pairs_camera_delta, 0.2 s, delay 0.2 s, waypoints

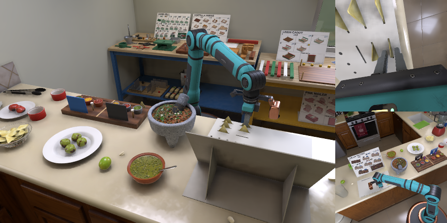R 386 52 1183, 4 84 54, 44 -50 75, 18. Base. Camera 738, -5 -84 -54

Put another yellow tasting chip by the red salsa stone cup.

position x=-1 y=+0 z=+0 grip=-18 | base forward=+0 left=+0 turn_left=+0.0
